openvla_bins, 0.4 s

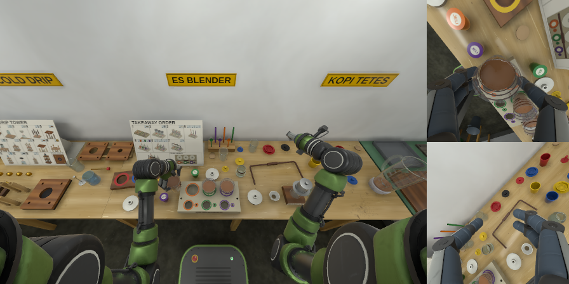R 365 2 677, 25 -4 97, 76 62 -17, 52, tips 0 -35 145, 12 34 146, -12 34 146. L -203 192 784, -1 62 78, 56 -64 52, 65, tips 0 42 145, 12 -40 147, -12 -40 146. Base. Head 0 52. Camera 896, 0 -62 -78

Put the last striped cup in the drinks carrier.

128 128 128 128 128 128 104 128 128 128 128 128 128 128 128 128 177 129 133 128 146 149 102 128 128 128 128 128 128 128 128 128 128 128 128 128 128
